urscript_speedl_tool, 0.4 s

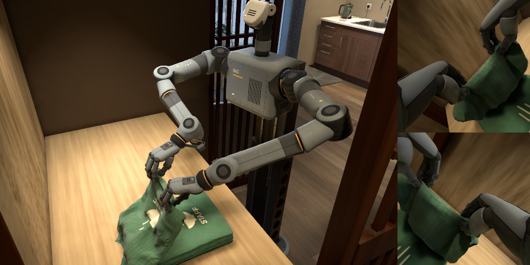R -155 696 875, -28 94 -21, -76 -35 -55, 1, tips 15 42 122, 25 59 125, 6 61 126, -13 52 121. L -90 695 737, -35 93 -1, 93 35 4, 2, tips 20 -42 122, 25 -61 125, 6 -59 125, -13 -53 121. Base. Camera 935, 0 50 86, 100 1 0

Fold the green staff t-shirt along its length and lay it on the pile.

speedl(in_tool([0.025, -0.170, 0.071, -0.11, 0.01, 0.00]), a=5) # right
rq_move(255) # right
set_thumb([0.000, 0.000, 0.000]) # right
set_index([0.000, 0.000, 0.000]) # right
set_middle([0.000, 0.000, 0.000]) # right
set_ring([0.000, 0.000, 0.000]) # right
speedl(in_tool([0.051, 0.163, 0.071, 0.09, -0.01, 0.00]), a=5) # left
rq_move(255) # left
set_thumb([0.000, 0.000, 0.000]) # left
set_index([0.000, 0.000, 0.000]) # left
set_middle([0.000, 0.000, 0.000]) # left
set_ring([0.000, 0.000, 0.000]) # left
set_base([0.000, 0.000, 0.000])
